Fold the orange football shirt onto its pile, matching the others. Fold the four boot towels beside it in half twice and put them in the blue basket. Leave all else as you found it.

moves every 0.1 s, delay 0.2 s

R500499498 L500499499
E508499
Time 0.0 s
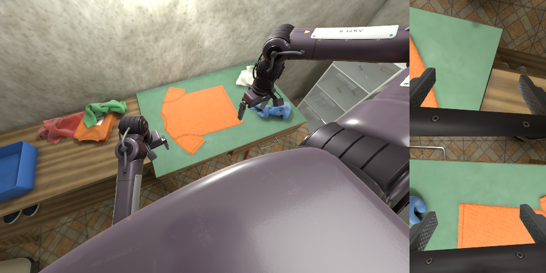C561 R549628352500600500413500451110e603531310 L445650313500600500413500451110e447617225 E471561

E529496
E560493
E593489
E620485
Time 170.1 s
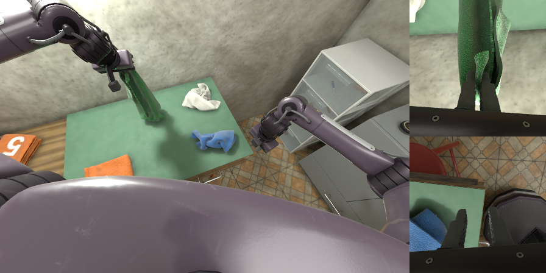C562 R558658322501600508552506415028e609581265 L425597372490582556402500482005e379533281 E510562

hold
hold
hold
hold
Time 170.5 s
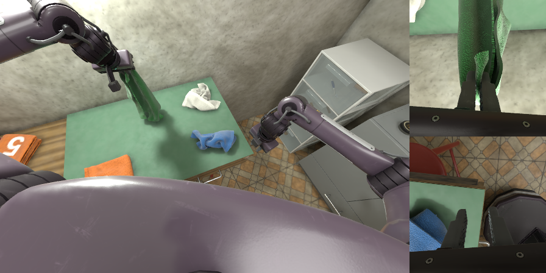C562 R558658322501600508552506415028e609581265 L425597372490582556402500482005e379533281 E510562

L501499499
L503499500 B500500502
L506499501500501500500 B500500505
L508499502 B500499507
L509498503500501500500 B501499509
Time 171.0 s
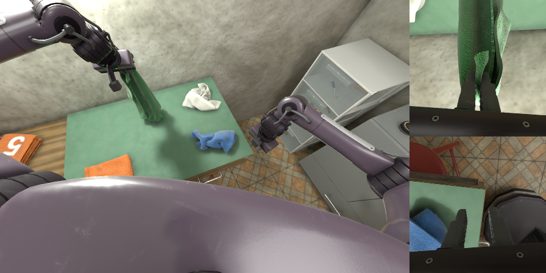C562 R558658322501600508552506415028e609581265 L426597373490582556401500483005e380532282 E510562

L511498503501502500500 B501499511
L513499504501503500500 B501499513
L515499504500503500500 B501499514
L516498505500502500500 B501499516
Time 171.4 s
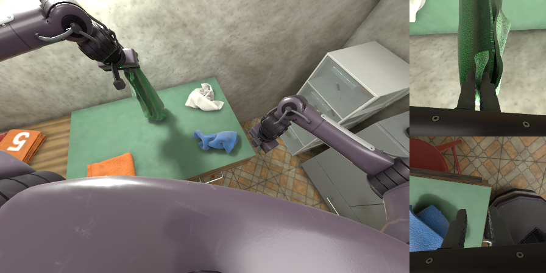C562 R558658322501600508552506415028e609581265 L431597375492582557401500486005e382531285 E510562

L518499506500503500500 B501499517
L520499505500504500500 B501499519
L520498505501504500500 B501499520
L521499506501504500500 B502498521
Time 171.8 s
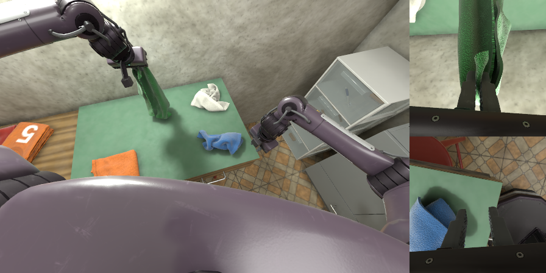C562 R558658322501600508552506415028e609581264 L439596378496582557400500493005e386528291 E510562

L523499505500504500500 B502498522
L524499505500504500500 B501498523
L524499506500504500500e515498515 B501499523
L524498505501504500500e515499515 B502499523
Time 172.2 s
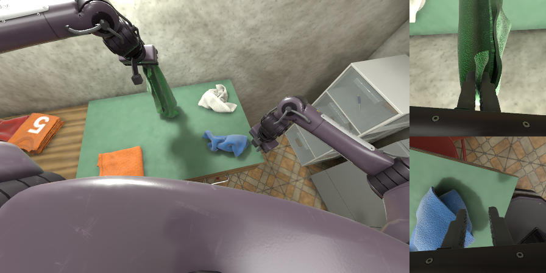C562 R558658322501600508552506415028e609581263 L449597381499582557400500499005e391526296 E510562

L524498504501504500500e516499515 B502498523
L524499504500504500500e517496514 B501498523
L525499503500504500500 B501498523
L524498502500504500500 B502499523
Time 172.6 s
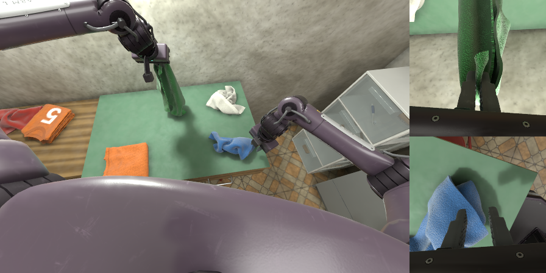C562 R558658322501600508552506415028e609581264 L459597383503582557400500505005e397525301 E510562

L523499502500504500500 B502499522
L522499503501504500500 B501499521
L520499502501504500500 B501498520
L519498500500503500500 B501498519
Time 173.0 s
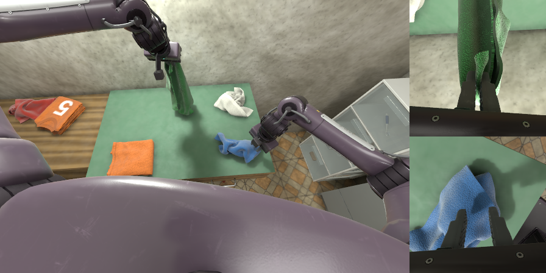C562 R558658322501600508552506415028e608581264 L469597385507582557401500512005e403523306 E510562

L518498500500503500500e515496508 B501499517
L517499500500503500500e513495506 B501499515
L514499500500502500500e513496506 B501499514
L512500500500502500500e511498505 B501499513
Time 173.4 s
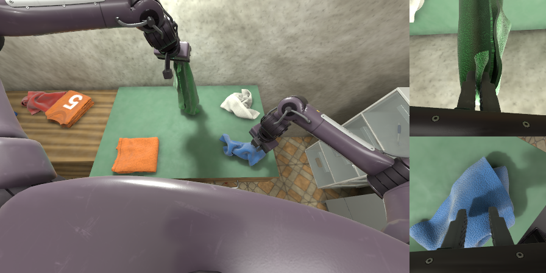C562 R558658322501600508552506415028e608581265 L477596386510582556401500517005e408521308 E510562

L511499499501502500500 B501499510
L508499499 B501499508
L507498499500501500500 B500500506
L504499499 B500500505
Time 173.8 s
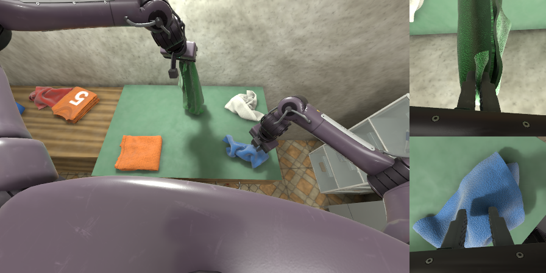C562 R558657321501600508552506415028e608581265 L482596386511582557402500520005e412520310 E510562

L501499499
hold
hold
hold
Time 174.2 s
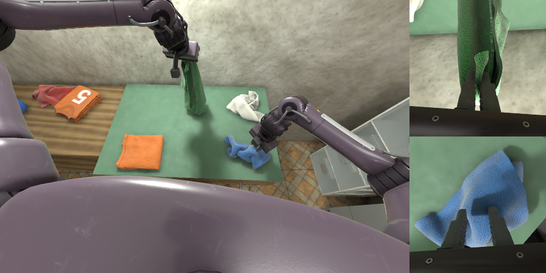C562 R558657322501600508552506415028e609581265 L483596386512582556402500521005e413520310 E510562

hold
hold
hold
hold
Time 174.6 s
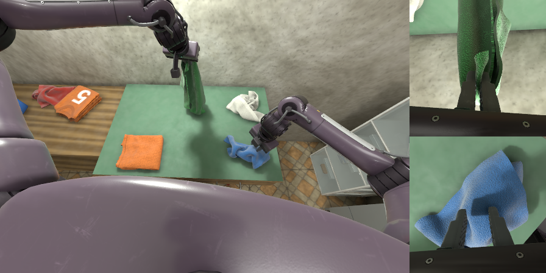C562 R558657322501600508552506415028e608581265 L483596386512582556402500521005e413520310 E510562

hold
hold
hold
hold
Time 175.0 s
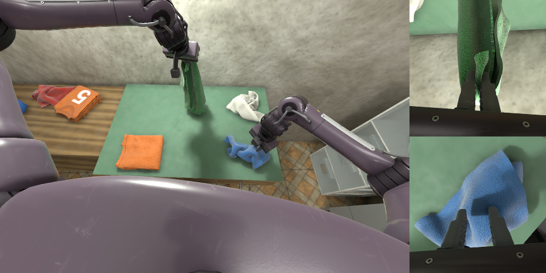C562 R558657322501600508552506415028e608581265 L483596386512582556402500521005e413520310 E510562

hold
hold
hold
hold
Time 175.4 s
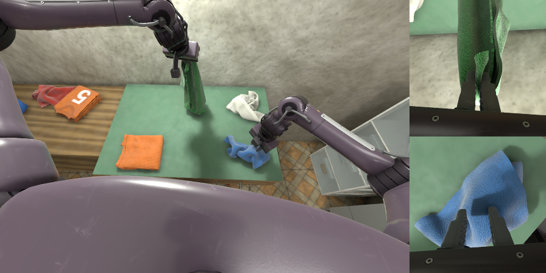C562 R558657322501600508552506415028e608581265 L483596386512582556402500521005e413520310 E510562

hold
L498499499
L491497499500500501500e498495497
L482494498500501502500e495489493
L476492498500501503500
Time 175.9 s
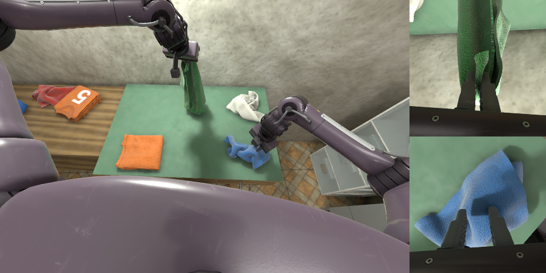C562 R558657321501600508552506415028e608581264 L481596386511582556402499521005e412519309 E510562

L472492498500501504500
L468492499499501504500
L465492499499501504500
L464491498500501505500
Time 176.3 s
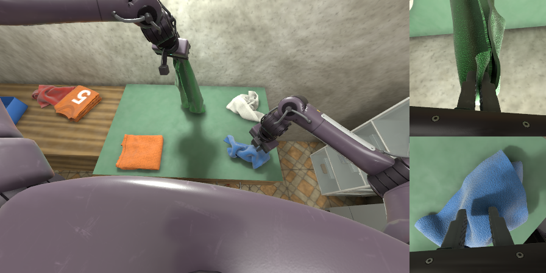C562 R558657322501600508552506415028e608581265 L470593386509583555403495523005e405516305 E510562

L462492497500501506500e487492486
L460492497499501506500e487492485
L459491497499502506500
L458493496499502506500
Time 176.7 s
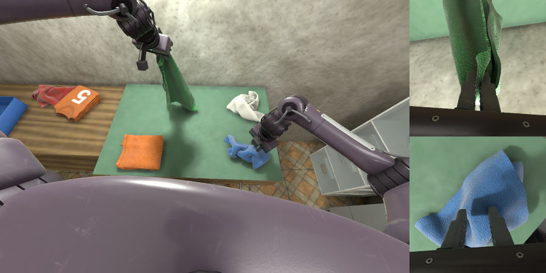C562 R558657322501600508552506415028e609581265 L455590386504584554404489525005e398514297 E510562

L457494495499502506500
L457495494498502505500
L457495494497503505500
L458495493497503506500
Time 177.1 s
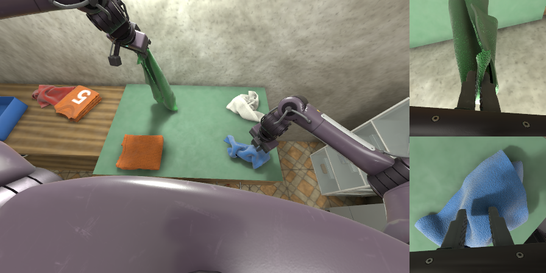C562 R558657322501600508552506415028e609581265 L436587384500585552406482529005e390516289 E510562

L460496493497503506500
L461496493496503506500
L462496492496503505500
L464496492497503505500
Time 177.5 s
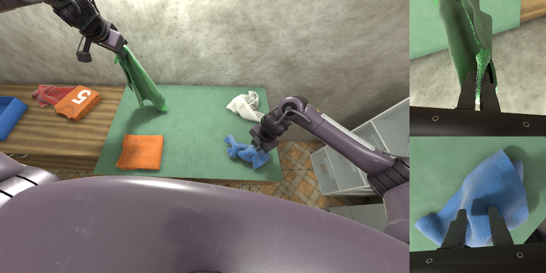C562 R558657322501600508552506415028e609581265 L418586382495588548409477534005e385518283 E510562

L465497492497503505500e494507494
L468498493497502505500
L472499493498502504500
L476498494498502503500
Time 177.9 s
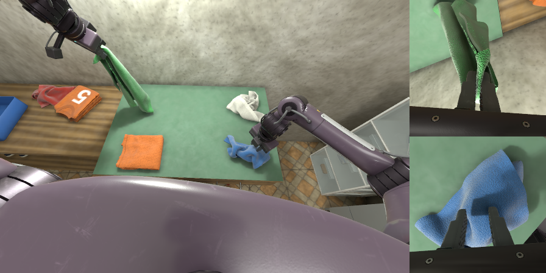C562 R558657322501600508552506415028e609581265 L400585379491590543413472540005e381521279 E510562

L480498494498502503500
L489498496
hold
L501499498
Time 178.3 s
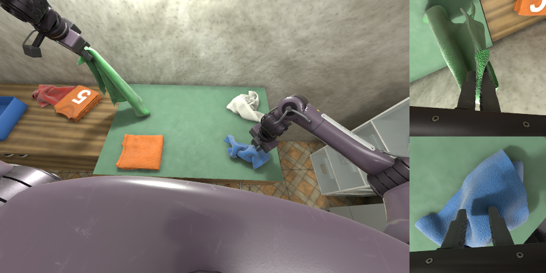C562 R558657322501600508552506415028e609581265 L392585377489591541414471543005e380522277 E510562

hold
hold
hold
hold
